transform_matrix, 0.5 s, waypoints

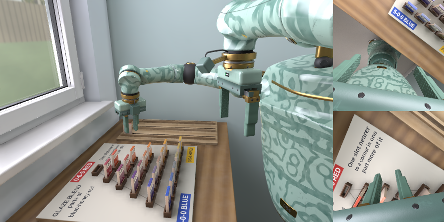R 521 -449 120, 5 -13 -99, -95 -32 0, 28. L 329 -14 275, 0 0 -100, -7 -100 0, 110. Base. Camera 611 428 466, -25 -92 -31, -96 28 -4
right matrix: 0.320 -0.946 0.048 0.521 -0.938 -0.323 -0.127 -0.449 0.136 -0.004 -0.991 0.120; gripper: 0.028
left matrix: 0.997 -0.074 0.000 0.329 -0.074 -0.997 0.000 -0.014 0.000 0.000 -1.000 0.275; gripper: 0.110
base: 0.000 0.000 0.000

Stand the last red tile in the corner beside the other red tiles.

right matrix: 0.762 -0.620 0.186 0.519 -0.604 -0.784 -0.141 -0.604 0.233 -0.006 -0.972 0.117
